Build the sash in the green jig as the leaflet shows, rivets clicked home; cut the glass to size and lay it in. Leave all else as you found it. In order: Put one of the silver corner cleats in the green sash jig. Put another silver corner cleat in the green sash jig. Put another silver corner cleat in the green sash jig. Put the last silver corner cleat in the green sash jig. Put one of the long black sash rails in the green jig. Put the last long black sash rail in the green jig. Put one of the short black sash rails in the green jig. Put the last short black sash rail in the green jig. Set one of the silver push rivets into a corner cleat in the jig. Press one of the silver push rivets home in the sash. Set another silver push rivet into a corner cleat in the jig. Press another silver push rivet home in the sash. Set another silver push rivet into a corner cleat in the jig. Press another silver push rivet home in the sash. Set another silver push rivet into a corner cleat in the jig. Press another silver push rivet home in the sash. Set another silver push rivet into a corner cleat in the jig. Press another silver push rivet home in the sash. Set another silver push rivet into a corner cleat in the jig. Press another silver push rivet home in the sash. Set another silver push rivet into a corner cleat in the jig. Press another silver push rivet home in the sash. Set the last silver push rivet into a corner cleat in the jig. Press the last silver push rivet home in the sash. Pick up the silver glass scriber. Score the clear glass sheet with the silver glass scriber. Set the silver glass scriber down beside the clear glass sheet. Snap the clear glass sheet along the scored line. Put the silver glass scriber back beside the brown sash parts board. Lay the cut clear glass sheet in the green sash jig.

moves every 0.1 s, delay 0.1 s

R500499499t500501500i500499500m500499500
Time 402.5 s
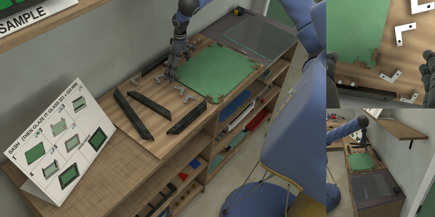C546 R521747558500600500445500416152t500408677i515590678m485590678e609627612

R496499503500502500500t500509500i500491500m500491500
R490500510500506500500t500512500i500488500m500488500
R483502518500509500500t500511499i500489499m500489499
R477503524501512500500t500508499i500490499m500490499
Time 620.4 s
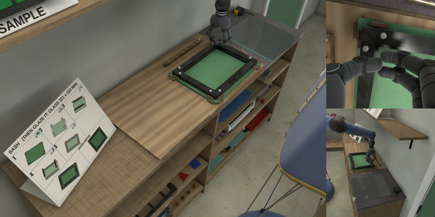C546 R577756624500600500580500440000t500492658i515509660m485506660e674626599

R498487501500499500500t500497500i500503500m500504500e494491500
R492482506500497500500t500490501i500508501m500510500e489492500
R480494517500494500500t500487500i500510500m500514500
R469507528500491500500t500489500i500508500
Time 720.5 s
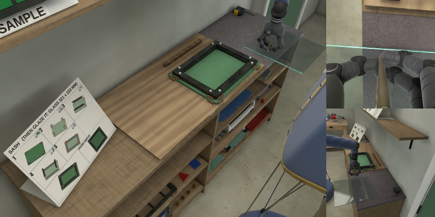C546 R651762618502600500426502567000t500489660i515511662m485500657e739632578

R503507498500500503500i500485490m500497498
R501506498
R500505499i500485491
R499504499
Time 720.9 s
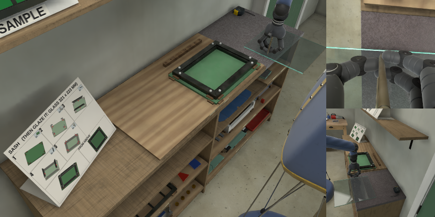C546 R651767618498600500426499567000t500489660i515511662m485500657e740632577

R500503499
R501502499
R502502499t500510495i500484490
R502503498501500499500t500512493i500483489m500495497
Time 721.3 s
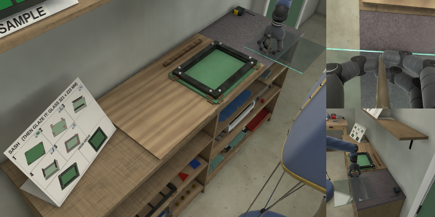C546 R651768618498600500426499567000t500489659i515511661m485500657e740632577

R501503498503500498500t500514492i500481488m500494496
R501503497504500497500t500515491i500480487m500492495
R501504497504500496500t500517489i500479486m500491494
R501504498504500496500t500519488i500477485m500490493
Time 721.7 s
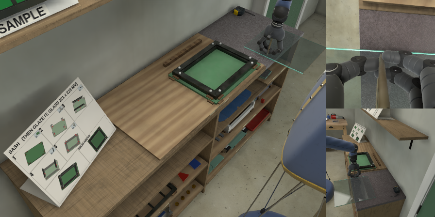C546 R651768618500600503426498567000t500489659i515511661m485500657e739632578

R501504498503500497500
hold
hold
R503506500
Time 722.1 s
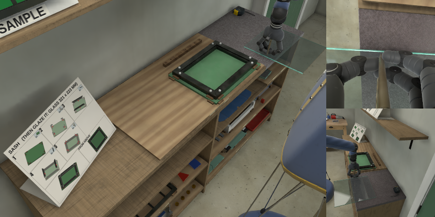C546 R651768618504600507426498567000t500489659i515512661m485499657e738633578

R504508500
R505511500t500520485i500479488
R506513501
R507515501
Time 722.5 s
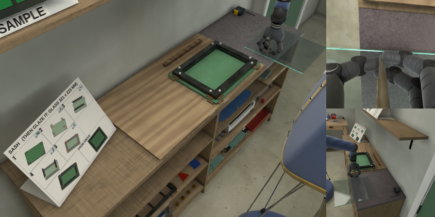C546 R651768618503600507426498567000t500489659i515512661m485499657e738632578

R507517502
R508517503
R509517504
R508517503
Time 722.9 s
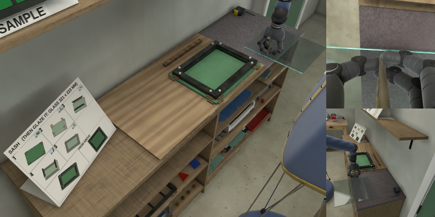C546 R652768618502600506425497567000t500489659i515512661m485499657e738632578

hold
hold
hold
R510517506502500497500
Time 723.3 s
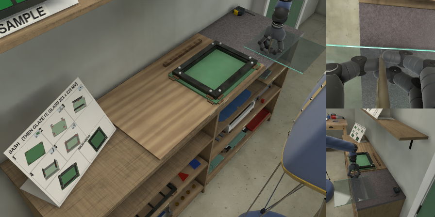C546 R653768619502600506426497567000t500489659i515512661m485499657e739632578

R517517513
R523517521
R527517526
R528517527
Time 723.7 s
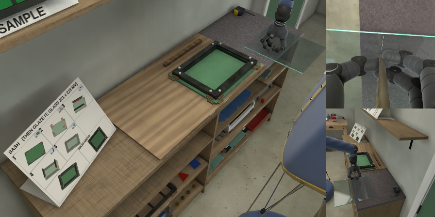C546 R661768627503600507425497567000t500489659i515512661m485499657e741631576

R529517527
R529517528
R529517528
R528517528501500497500
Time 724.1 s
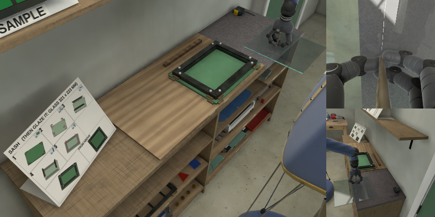C546 R672768640503600507425497567000t500489659i515512661m485499657e743630575

R528517527
R528517527
R529517527
R528517528
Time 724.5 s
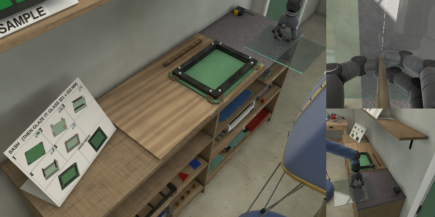C546 R683768652503600507425498567000t500489659i515512661m485499657e743630575

R528517528
R528517527
R528517527
R528517527
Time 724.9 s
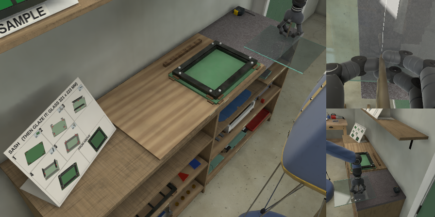C546 R694768664503600507426498567000t500489659i515512661m485499657e740631577

R526517526
R521517521
R517517516
R513517511
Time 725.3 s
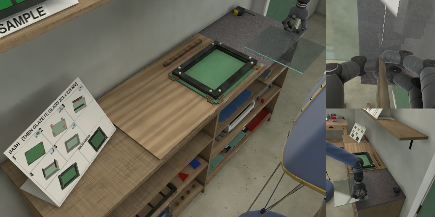C546 R702768673503600507426498567000t500489659i515512661m485499657e738632578

R509517507
hold
R504517501
hold
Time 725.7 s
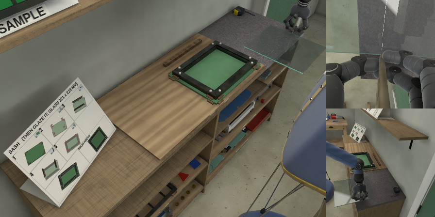C546 R704768675503600507425497567000t500489659i515512661m485499657e737633579

hold
R501510500
R499502500501500497500
R497492498
R492481494
R478473490501501499500t500518487i500479488m500491494
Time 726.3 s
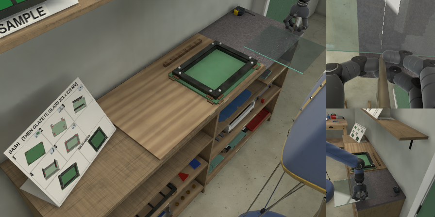C546 R704768676505600507425499567000t500490659i515512662m485499657e737633579

R464474486501503500500t500515490i500482490m500494496
R452484486501503501500t500513491i500483491m500495497
R448493489500503501500t500515489i500482489m500494495
R448497490500503501500
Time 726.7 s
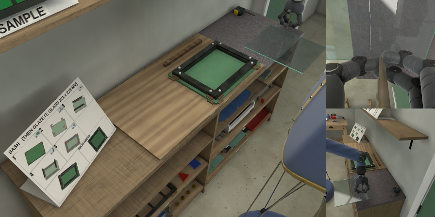C546 R686758671505599509428497569000t500490659i515512663m485499658e736632579

R449497490500503501500t500512492i500485491m500496497
R449496489500503501500t500510494i500487493m500498499
R448495488500503501500m500498498
R448494488501503501500
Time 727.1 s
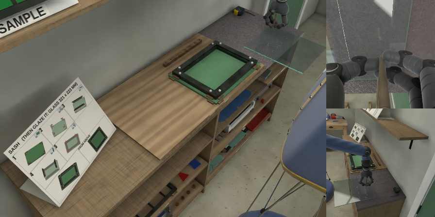C546 R666757668504599509431496572000t500490659i515512663m485499658e730634583

R448495488501503501500
R449495489500503501500
R448495489500503501500e467506513
R448496489500503501500
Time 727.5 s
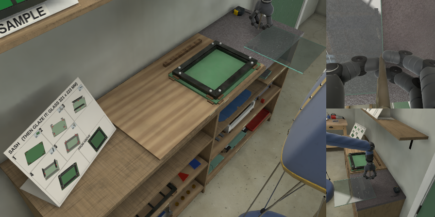C546 R640755663503599510435495576000t500490660i515512663m485500658e715638589

R447494489501503502500
R448495488501503501500
R449495488501503501500
R448495489501503501500
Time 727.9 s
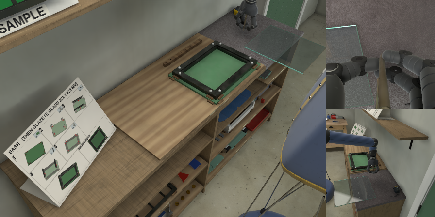C546 R617754659502599511439493579000t500490660i515512663m485500658e701641594

R449495489501503501500
R449495488500503501500
R449495488501503502500
R449494488501503502500e459504505
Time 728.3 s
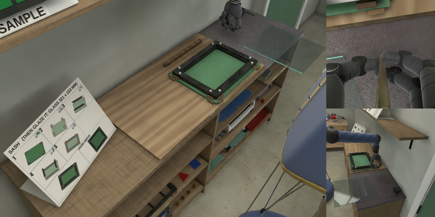C546 R594752655501599511443492581000t500490660i515512663m485500658e684644597

R449495488501503501500
R449500488501503501500e452502503
R452506486e455500501
R460508488t500511493i500486492m500496498e459502500
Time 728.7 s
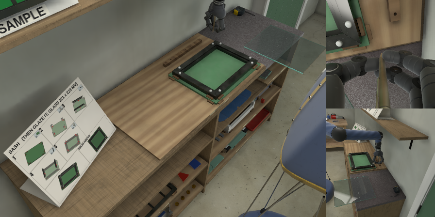C546 R574752651500599512446490584000t500490660i515512663m485500658e670644598

R469510489t500513491i500484491m500495497
R480508492t500511493i500486492m500496498
R488504494t500510493
R495501496i500487492m500497498
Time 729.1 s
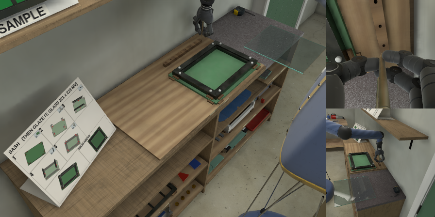C546 R559757647500599512446490584000t500490660i515512663m485500658e655646598

hold
hold
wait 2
R501498499
R502497499
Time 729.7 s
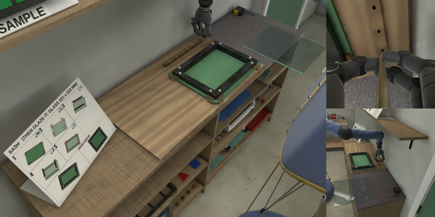C546 R558757647500599512446490584000t500490660i515512663m485500658e655646598

hold
hold
hold
R498503499
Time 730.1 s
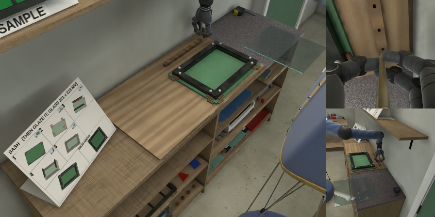C546 R558757647500599512446490584000t500490660i515512663m485500658e656646598

R497507500500501500500
R498507500
R499506500
R500506500
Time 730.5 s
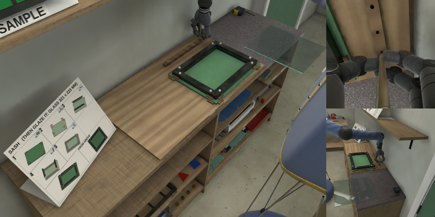C546 R557761648500599512447490584000t500490660i515512663m485500658e654647598

R500505499
R500505499
R501505499
hold
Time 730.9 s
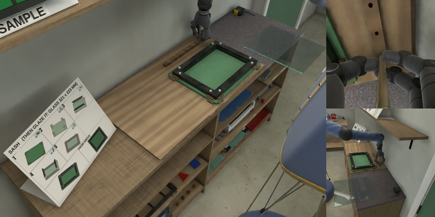C546 R557764648500599512447490584000t500490660i515512663m485500658e653649598

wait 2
Rt500505497i500493497m500499499
Rt500499500i500499500m500499500
Rt500498500i500501500m500501500
Rt500497500i500503500m500503500
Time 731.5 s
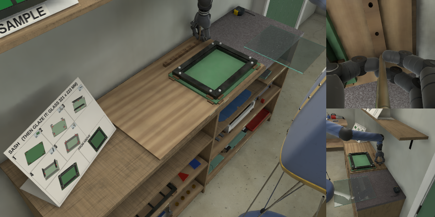C546 R557764648500599512447490584000t500488660i515513663m485500658e653649598

Rt500497499i500504499m500505500
Rt500493500i500507498m500513501
Rt500488500i500512497m500519502
Rt500491499i500507498
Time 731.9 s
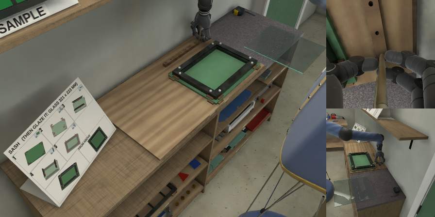C546 R557765648500599512447490584008t500483660i515518662m485509658e653649598

Ri500503499m500510501
Rt500499499i500499500
Rm500502500
hold
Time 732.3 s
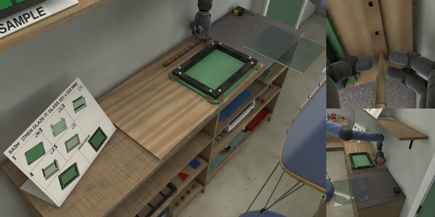C546 R557764648500599512447490584024t500476658i515523660m485522660e653649598

R499497499499499503500
R499493499496499507500
R500492499492498513500
R500493498488498519500
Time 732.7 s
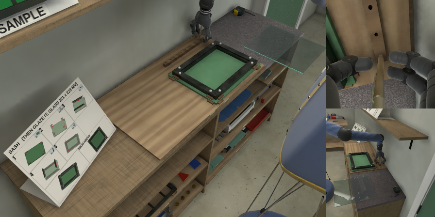C546 R556763648493599508447489584024t500476658i515523660m485522660e656649598

R501495498485497523500
R500496499484497525500
R500496499484497525500e529512496
R500496498484496525500
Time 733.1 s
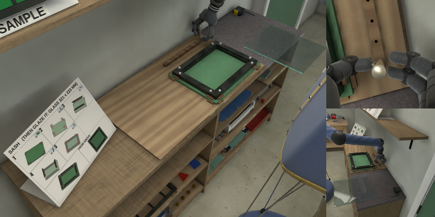C546 R555762647461591487447490584024t500476658i515523660m485522660e673653597

R500496498484496526500
R500498498484497526500
R501498499484498526500
R502498499484497526500
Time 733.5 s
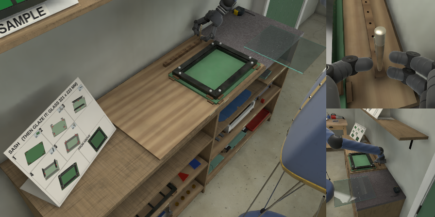C546 R553760646434566465446490584024t500476658i515523660m485522660e680659595

R503498499484497525500
R502498499484497524500
R502499499486498522500e464537490
R502499498488498519500
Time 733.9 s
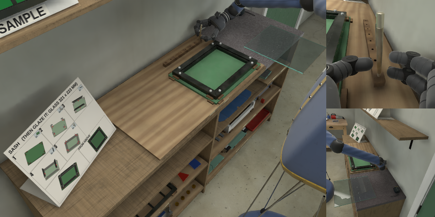C546 R554759647417526450446490583024t500476658i515523660m485522660e672676591

R503498497491499515500
R501498497494500510500
R502498498497500506500
R501498497
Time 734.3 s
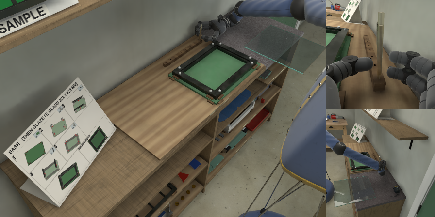C546 R554758647416508447446489584024t500476658i515523660m485522660e665684589

hold
R501498497499500500500
hold
R500498498
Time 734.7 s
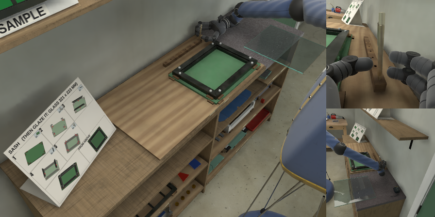C546 R554758646416507447446489584024t500476658i515523660m485522660e664684588

hold
Rt500505500i500495500m500495500
hold
Rt500505500i500495500m500495500
